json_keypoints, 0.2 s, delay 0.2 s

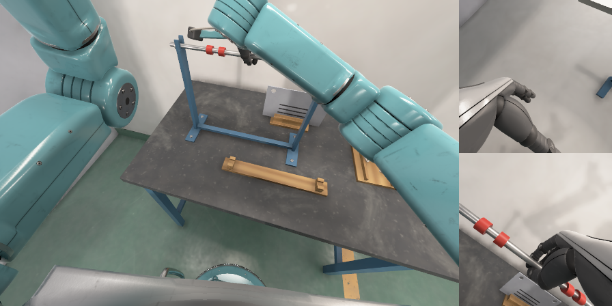R 638 -3 1058, 31 -6 -95, 90 -29 32, 0, tips 15 44 121, 24 55 124, 3 52 124. L 521 91 1437, 63 -78 2, -75 -62 -22, 96, tips 15 12 123, 21 -106 124, 4 -106 125. Base. Camera 159 7 1306, 58 5 -81, 9 -100 0
{"right": {"points": [600.3, 5.0, 1172.0, 628.6, 0.2, 1055.1, 646.7, -5.5, 1061.4], "thumb": [15.2, 44.2, 120.8], "index": [23.9, 54.5, 123.6], "middle": [3.3, 51.6, 123.7]}, "left": {"points": [445.0, 184.5, 1434.6, 476.8, 55.5, 1424.6, 564.3, 127.3, 1450.1], "thumb": [15.1, 11.9, 123.1], "index": [21.2, -105.6, 124.3], "middle": [4.1, -106.2, 125.3]}, "base": [0.0, 0.0, 0.000]}

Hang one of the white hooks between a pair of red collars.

{"right": {"points": [600.1, 5.1, 1172.2, 615.3, 4.3, 1050.7, 659.5, -9.7, 1066.1], "thumb": [15.2, 24.8, 124.2], "index": [24.9, 69.0, 124.6], "middle": [4.8, 68.8, 124.8]}, "left": {"points": [444.8, 184.5, 1434.8, 476.6, 55.5, 1424.8, 564.1, 127.3, 1450.3]}, "base": [0.2, -0.1, 0.000]}
